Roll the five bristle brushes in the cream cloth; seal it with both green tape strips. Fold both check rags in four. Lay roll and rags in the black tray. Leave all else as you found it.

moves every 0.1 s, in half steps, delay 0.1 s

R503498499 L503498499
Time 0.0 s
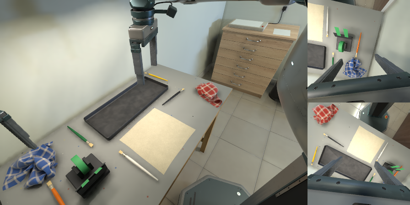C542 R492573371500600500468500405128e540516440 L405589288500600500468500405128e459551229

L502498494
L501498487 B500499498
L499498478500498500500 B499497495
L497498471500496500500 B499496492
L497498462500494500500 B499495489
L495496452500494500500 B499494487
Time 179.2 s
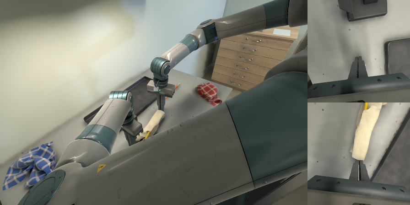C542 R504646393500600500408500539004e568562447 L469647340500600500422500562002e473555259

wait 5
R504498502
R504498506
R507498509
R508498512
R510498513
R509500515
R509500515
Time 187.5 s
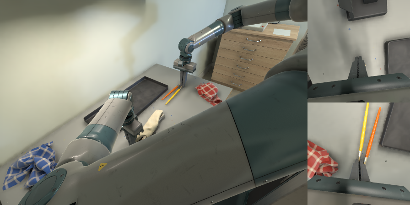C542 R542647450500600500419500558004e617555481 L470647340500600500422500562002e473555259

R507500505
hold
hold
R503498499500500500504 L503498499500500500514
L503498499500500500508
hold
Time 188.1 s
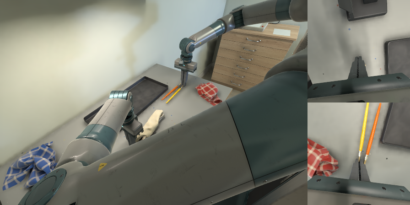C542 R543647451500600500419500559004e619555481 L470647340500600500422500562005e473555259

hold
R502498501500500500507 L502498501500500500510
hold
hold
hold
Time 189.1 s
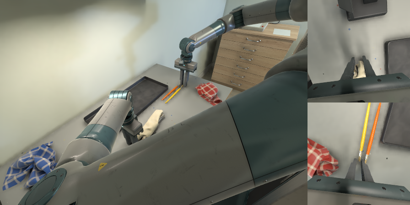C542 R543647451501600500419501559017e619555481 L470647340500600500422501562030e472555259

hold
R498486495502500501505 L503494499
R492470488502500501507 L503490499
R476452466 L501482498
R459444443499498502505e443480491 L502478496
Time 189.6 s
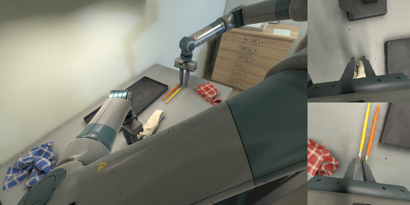C542 R542645450500600501420500559024e618554481 L470647340500600500422501562030e472555259

R441448420 L502474494502498501500
R431458407500496500505 L502472494502498501503
R428468399 L503472493500496500500
R426476398500496500505 L507472494500496500494
R424480398500496500500 L513474495500494500500
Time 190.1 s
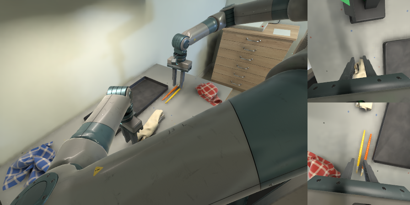C542 R529635432500600500418500558039e602552477 L470641339500600500421500561031e472553257

R424484398500496500504 L515476496500492500500
R424486398500496500500 L518480495500490500500
R424490398499496502505 L519486495500490500500
R427492401499496502500 L519490495500490500500
R432494405499496502500 L519494495500492500503
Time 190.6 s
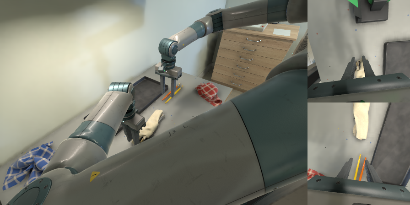C542 R513633409501600500417500555048e580554463 L473637338500600501417500556027e472551255

R447494425 L517494496500492500500
R464496447 L513496499500496500496
R483496473
R494498489499498502504
hold
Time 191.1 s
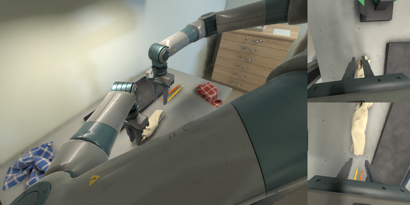C542 R503632396500600500416500554048e568555451 L475637338500600501415500553024e473551255

L503498499
hold
hold
hold
hold
R502500501500502500496 L502500501500500500503
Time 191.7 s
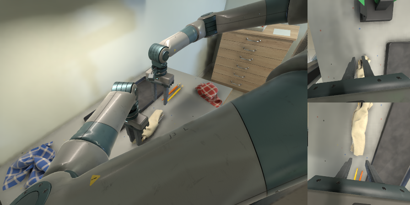C542 R503632396500600500415500553052e567555451 L475637338500600501415500553024e473551254

R500504500 L503502499
R501510498 L503506499500500500492
R499512497500502500500 L505506498
R499512497 L504508500
R499510497502504501500 L504506500499502502500
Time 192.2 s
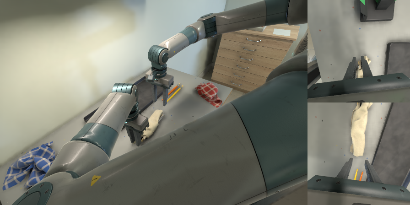C542 R502634395500600500416500555048e567556450 L475638337500600501415500553019e473552254

R501512498502502501503 L503506499
R501512498500502500497 L503506497
R501512498500502500500 L503508497
R501512498 L503508497500502500503
R501512498499502502500 L503508499
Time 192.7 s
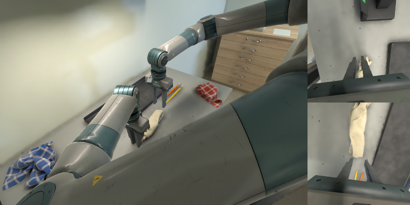C542 R502637395500600500417500556045e567557449 L476640337500600500415500553019e473553255

R501512498 L504506500500502500496
R501512498 L504506500500500500493
R501512498500502500503 L504506500
R499512497 L503508499500500500500
R499512497500502500497 L503508499
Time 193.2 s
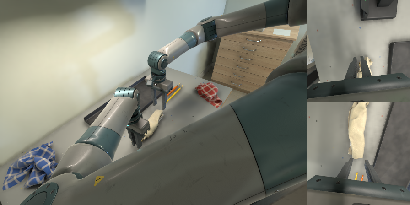C542 R502640395500600500418500557048e567559448 L476642337500600500416500554015e473553255

R501512498 L503508499500502500500
R503512499 L503506499
R503512499 L503506499500502500503
R502512501 L503506499
R502512501 L503508499500500500496
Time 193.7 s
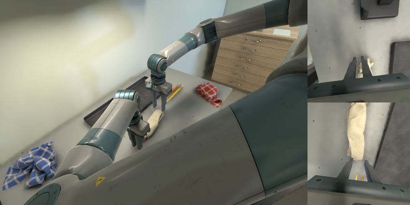C542 R501643394500600500418500558045e567561447 L476644337500600500417500555018e474554255

R502512501500502500500 L503508499
R503512499 L504508500
R503512499 L504506500
R502512501 L504506500
R502508501 L502506501
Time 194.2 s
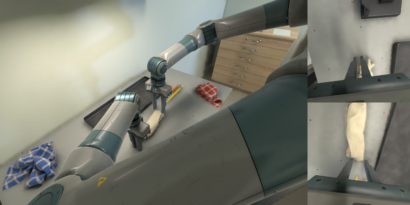C542 R501646394500600500419500558045e567562446 L476646337500600500416500555014e474555255

R500504500
hold
hold
hold
R504500500502500501492
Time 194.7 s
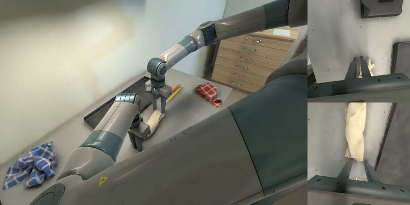C542 R501647394500600500419500558045e567563445 L476647337500600500416500555014e474556255

hold
hold
hold
R503500499499500502490
R503500499499500502490
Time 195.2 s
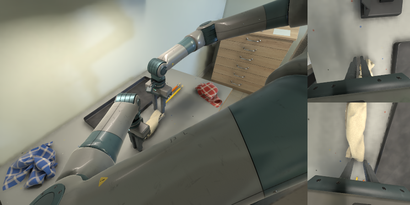C542 R501647394500600501419500558027e567563445 L476647337500600500416500555014e474556255

hold
R503498499500500500500
R503500499500500500490
R503500499500500500490
R503500499500500500503
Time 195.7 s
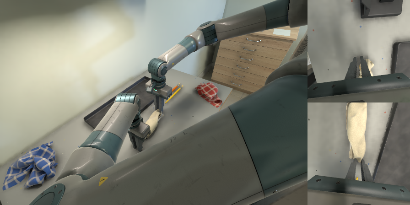C542 R501647394500600500419500558017e567563445 L476647337500600500416500555014e474556255

hold
R503500499500500500490
R503500499500500500490
hold
R503500499
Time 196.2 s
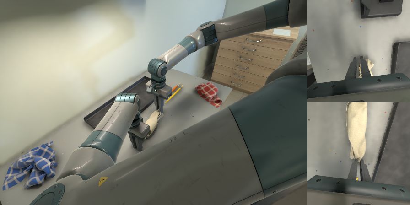C542 R501647393500600500419500558010e567563445 L476647337500600500416500555014e474556255

R503500499500500500496
hold
R503500499
hold
hold
R503500499
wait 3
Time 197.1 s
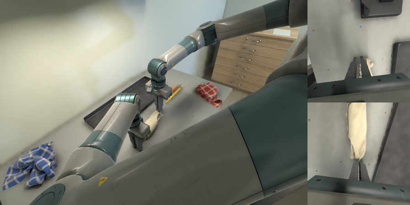C542 R501647393500600500419500558004e567563445 L476647337500600500416500555014e474556255

hold
hold
hold
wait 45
L506498502
L509500504
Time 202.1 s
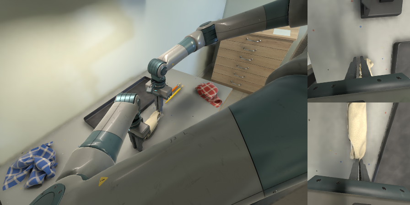C542 R501647393500600500419500558004e567563445 L476647337500600500416500555014e474556255

L512500507
L511500509
L510498511
L510498511
L512498512
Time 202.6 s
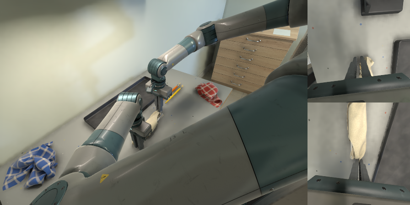C542 R501647393500600500419500558004e567563445 L478648338500600500416500555014e474557256

L513498514
R503498499 L502498501500500500500
R501498498500500500495
hold
hold
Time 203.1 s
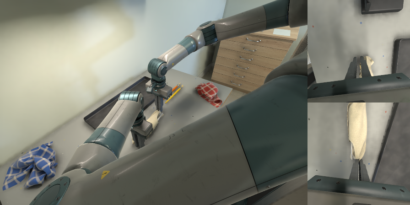C542 R501647394501600501419500558004e567563445 L478648339500600499416500555014e474557257

hold
R503498499499500502500
hold
hold
hold
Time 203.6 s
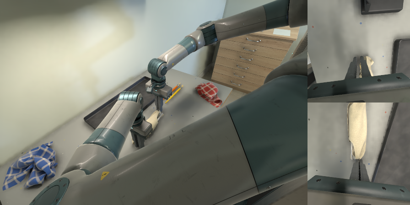C542 R501647394500600501419500558002e567563445 L478648339500600500416500555014e474557257

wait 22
L503492499502502501500
L503486499
L506478501
L511476505
L518476510
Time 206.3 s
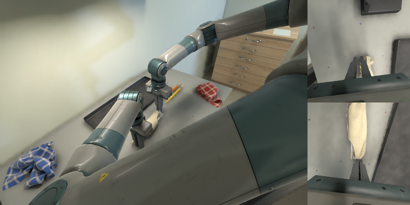C542 R501647393500600501419500558002e567563445 L478646338500600500417500555014e474556256

L522478514
R501500498 L526482520
L526486524
L526492526
L523494527
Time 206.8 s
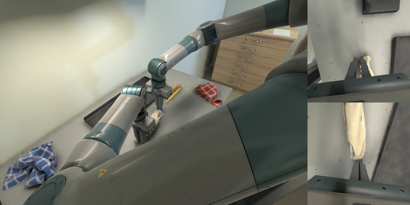C542 R502647395501600502419500558002e567563445 L481642339499600499416500555014e473556258

L520496524
hold
hold
hold
hold
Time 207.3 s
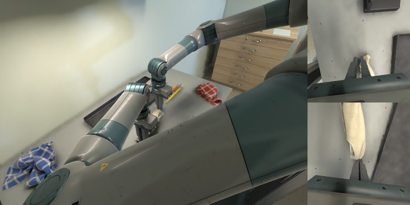C542 R502647396501600503419499558002e567563445 L483642340499600497416500554013e473557260

L511498520
L512502523
L512504523510504498500
L514506523
L514506523511504496500
L513506525
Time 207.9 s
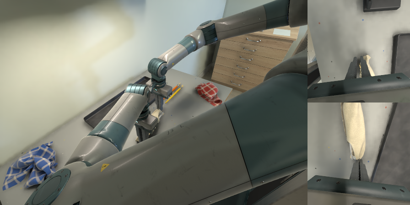C542 R502647396501600503419499558002e567563446 L483643341499600498416500555013e473557260

L513506525
L515506526
R502498501500500500500 L503496499500500500500
hold
hold
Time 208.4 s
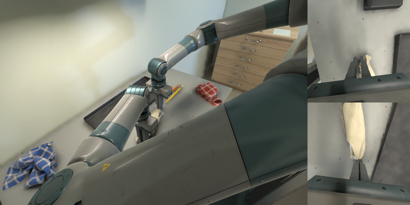C542 R502647396502600504419499558002e567562446 L483644341499600497416501555014e473558261

hold
hold
hold
hold
L501498498
L498496495503500499500
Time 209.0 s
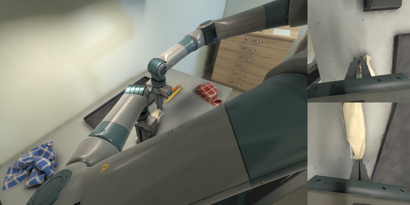C542 R502647397502600504419499558002e567562446 L483644340499600498416501555014e473557260

L494496489504500500500
L490494483505502498504
L492490483
L496482489503500499504
L499476497
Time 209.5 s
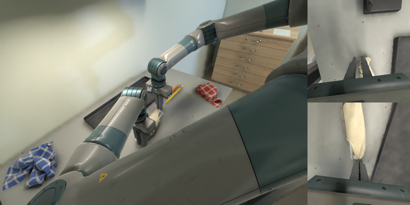C542 R502647396501600503419499558002e567562446 L481643338500600500417500555018e474556256

L502472501
L502474501
L503480499
L503488499
L503492499500500500505
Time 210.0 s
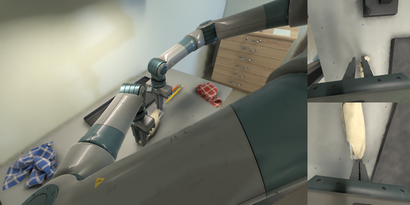C542 R502647396501600503419499558002e567562446 L481638338500600501417500555022e473554254

L502496501
hold
L502498501500500500497
hold
hold
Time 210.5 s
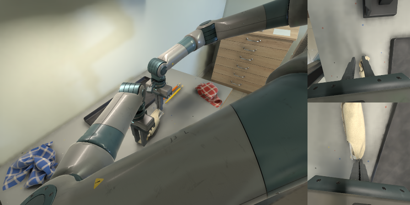C542 R502647396502600503419499558002e567562446 L481638338500600501417500555024e473553254

hold
hold
hold
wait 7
L501498509500498500510
L497496516500496500530
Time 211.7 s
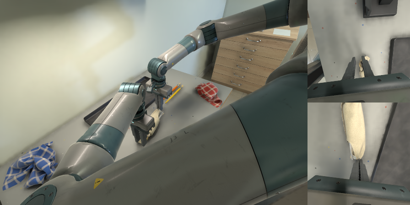C542 R502647396502600503419499558002e567562446 L481638338500600501417500555024e473553254

L492496529500490500500
L488496538499488502520
L487496545499486502500
L487494545500486500520
L487494545500484500500
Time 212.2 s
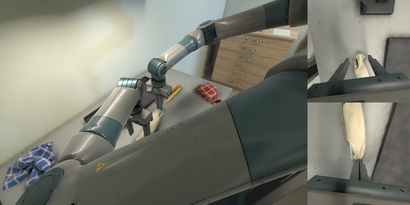C542 R502647396502600504419499558002e567562446 L478637345500600501413500549089e472555260

L487496545500484500506
L490506537
L493516525499492502500
L497524512
L500522504
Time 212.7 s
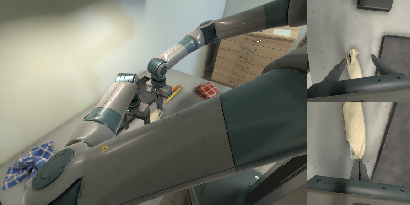C542 R502647397502600503419499558002e567562446 L475639352500600500409500540100e471557268

L502514501
hold
hold
hold
L503500499
hold
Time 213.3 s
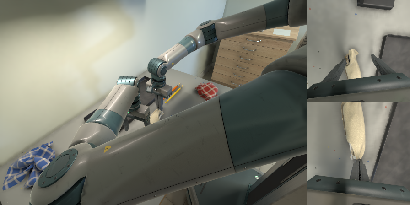C542 R502647396501600504419499558002e567562446 L475641353500600500408500540100e471559269

L503504499
L502506501
L502508501
L502506501
L503506499
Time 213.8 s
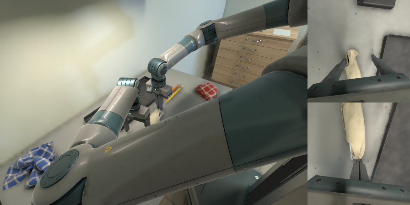C542 R502647396502600504419499558002e567562446 L475643353500600500408500540100e472559269

L504506500
L504508502
L502508501
L502508501
L501510498
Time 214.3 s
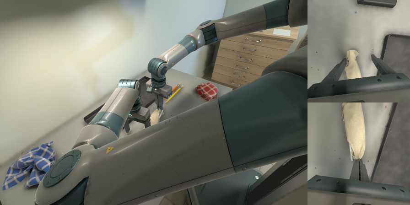C542 R502647397501600504419499558002e567562446 L475645353500600500408500540100e472560269

L502498501
hold
hold
hold
hold
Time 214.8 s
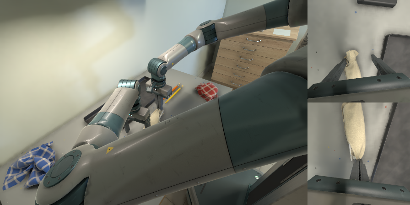C542 R502647396502600504419499558002e567562445 L475645353500600500408500540100e472560270

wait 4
L503498499
hold
L501500498
L501502498
L501506498
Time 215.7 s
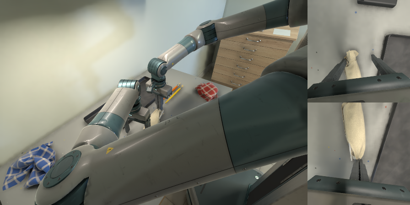C542 R502647396502600504419499558002e567562446 L475645353500600500408500540100e472560269

L501506498
L500506496
L499504493
L496504489
L497502488
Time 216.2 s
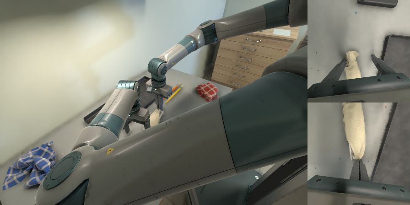C542 R502647397501600504419499558002e567562445 L475645352501600500408501540100e472560269

L497502488
L497504488
L497504488
L497504488
L495504487
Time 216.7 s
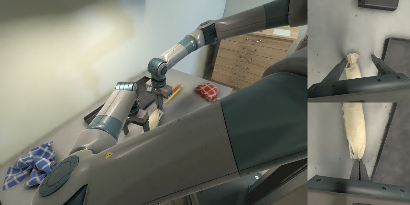C542 R502647397501600503419499558002e567562445 L474645350501600500408501540100e472560267

L495502487
L495502487
L497504488
L497504488
L497504488
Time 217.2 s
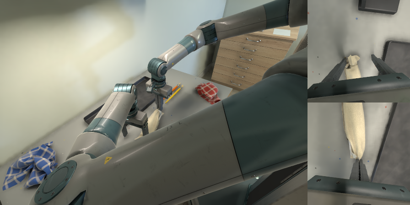C542 R502647396502600503419499558002e567562445 L473645348501600501408500540100e473559265

L497504488
L497502488
L495504487
L495504487
L495504487
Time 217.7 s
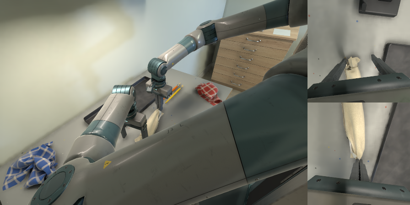C542 R502647396501600503419499558002e567562445 L472645346501600501408501540100e473559263

L497504488
L497504488
L497504488
L497502488
L498504490
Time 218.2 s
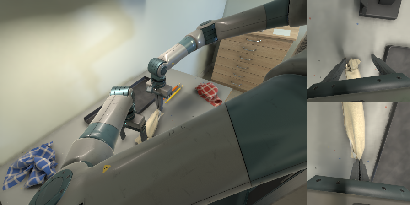C542 R502647396501600503419499558002e567562445 L471645344501600501408501539100e473558261

L499504493
L501504494
hold
hold
hold
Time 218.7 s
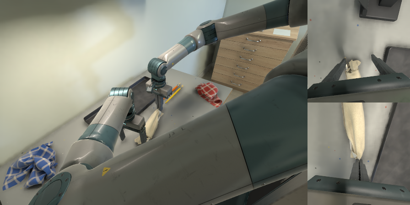C542 R502647396501600503419499558002e567562445 L471645343501600500408501540100e473558260

hold
hold
hold
hold
hold
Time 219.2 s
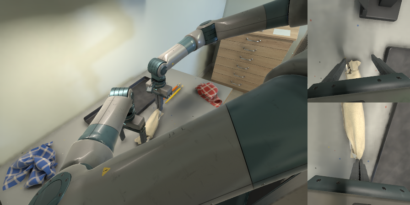C542 R502647396501600503419499558002e567562445 L471645342501600500408501540100e473558260

hold
hold
hold
hold
hold
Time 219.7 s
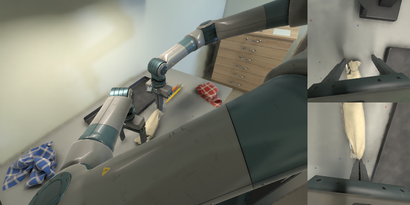C542 R502647396501600504419499558002e567562446 L471645342501600500408501540100e473558260

L500502500
hold
hold
hold
hold
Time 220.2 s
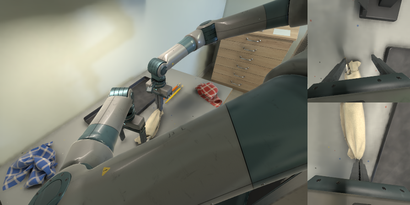C542 R502647396502600504419499558002e567562446 L471645342501600500408501540100e473558260

hold
hold
hold
hold
hold
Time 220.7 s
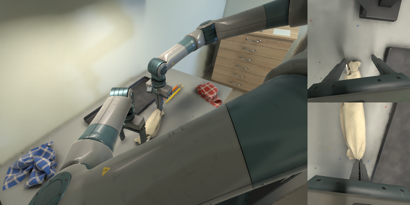C542 R502647397502600504419499558002e567562446 L471645342501600500408501540100e473558260

hold
hold
hold
hold
hold
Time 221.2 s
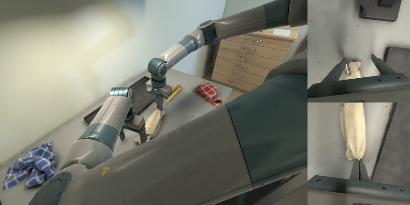C542 R502647397502600504419499558002e567562446 L471645342501600500408501540100e473558260

L502492501
L503480499501500503497
L504464500
L508454497502500501468
L523462488500500500500
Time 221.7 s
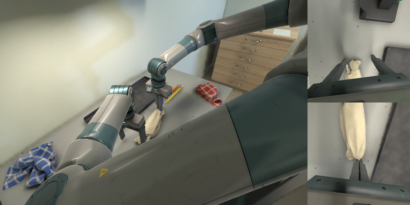C542 R502647396502600504419499558002e567562446 L471642342500600500408500540083e473557259

L536478476500500500469
L546492470499500502500
L547500466499500502481
L545508471
L536516476
